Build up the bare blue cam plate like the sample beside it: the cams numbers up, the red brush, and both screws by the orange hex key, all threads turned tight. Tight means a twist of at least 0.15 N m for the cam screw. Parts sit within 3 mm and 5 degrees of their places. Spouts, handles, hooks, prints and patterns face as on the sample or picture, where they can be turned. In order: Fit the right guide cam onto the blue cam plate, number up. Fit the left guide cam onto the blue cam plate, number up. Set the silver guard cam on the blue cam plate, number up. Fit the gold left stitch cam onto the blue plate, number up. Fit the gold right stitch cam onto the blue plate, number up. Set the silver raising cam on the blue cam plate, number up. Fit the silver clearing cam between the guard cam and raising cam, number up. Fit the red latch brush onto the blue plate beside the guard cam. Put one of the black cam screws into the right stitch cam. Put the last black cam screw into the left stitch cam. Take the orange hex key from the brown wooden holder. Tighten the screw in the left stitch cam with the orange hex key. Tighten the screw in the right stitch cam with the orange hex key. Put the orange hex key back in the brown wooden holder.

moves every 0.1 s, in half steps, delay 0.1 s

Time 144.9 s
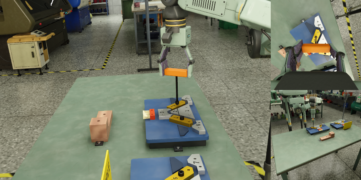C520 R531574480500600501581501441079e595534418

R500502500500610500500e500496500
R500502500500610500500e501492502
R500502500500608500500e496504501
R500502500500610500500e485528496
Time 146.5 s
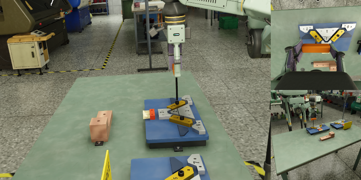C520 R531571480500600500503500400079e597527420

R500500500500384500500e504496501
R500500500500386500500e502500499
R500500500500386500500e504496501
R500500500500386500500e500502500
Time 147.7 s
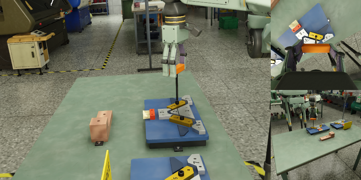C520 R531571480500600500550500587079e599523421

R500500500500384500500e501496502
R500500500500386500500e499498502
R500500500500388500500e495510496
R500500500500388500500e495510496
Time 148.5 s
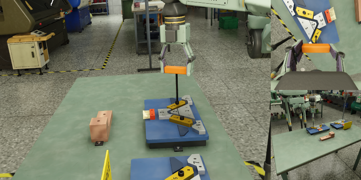C520 R531572480501600499407501536079e598523422

R500502500500422500500
R500504500499460502500e502500501
R502510499500484500500
R500514500500504500500
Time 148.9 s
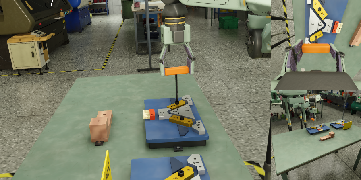C520 R531573480500600500401500488079e599523422

R500508500500548500500
R500502500500594500500
R500502500500614500500e470556488
R500502500500620500500e485530494
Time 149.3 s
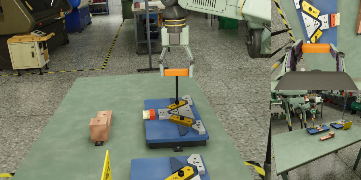C520 R531574480500600500406500533079e596530419

R500502500500620500500e500500500
R500502500500616500500e502496501
R500502500500618500500e500500500
R500502500500618500500e504496501
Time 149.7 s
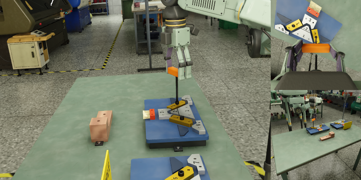C520 R531574480499600500456500590079e595533419

R500502500500618500500e498506499
R500502500500618500500e496508499
R500502500500616500500e502498501
R500502500500618500500e502496501
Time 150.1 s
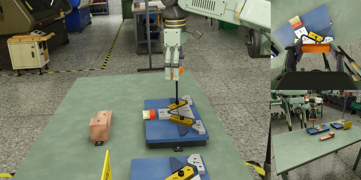C520 R531574480499600500552500585079e594534418

R500502500500618500500e500500500
R500502500500620500500e500502500
R500502500500620500500e498506499
R500502500500616500500e501502498
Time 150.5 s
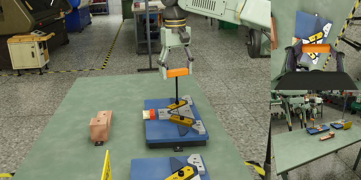C520 R531574480499600501599500513079e595533418

R500502500500616500500e504492501
R501502498500618500500e502498501
R501502498500620500500e501504498
R501502498500618500500e502496501
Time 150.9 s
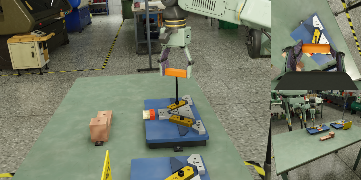C520 R531574480500600501573501432079e595533418

R500502500500616500500e496502501
R500502500500618500500e496504501
R500502500500620500500e488520497
R500502500500610500500
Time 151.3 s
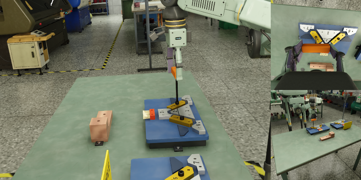C520 R531574480500600501505501400079e594534418

R500502500500568500500e480532497
R498502499500524500500
R500502500500504500500
hold
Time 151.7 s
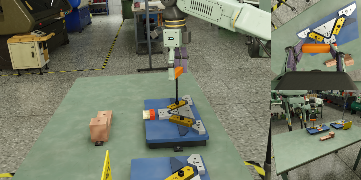C520 R532574480500600500453501412079e591539418

R500500500
R500490500500494500500
R500482500500480500500
R500484500500442500500e515464506
R500492500500406500500e528444510
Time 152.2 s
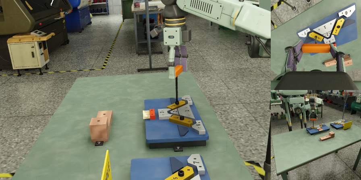C520 R531572480500600500459500409079e591538418

R500498500500390500500e534438513
R500500500500384500500e535438516
R500500500500386500500e520466510
R500498500500386500500e509486505
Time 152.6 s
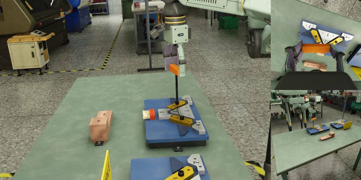C520 R531572480500600501535500406079e598525421

R500500500500388500500e506494502
R500500500500386500500e500502500
R500500500500386500500e498502499
R500500500500386500500e498502499
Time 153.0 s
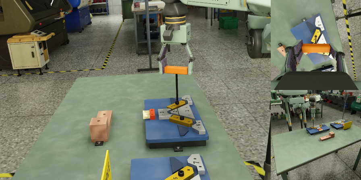C520 R531572480500600501594501465079e599523421

R500500500498384499500e498500499
R500500500498386499500e497506497
R498498499500388500500e498502499
R498498499500386500500e502496501
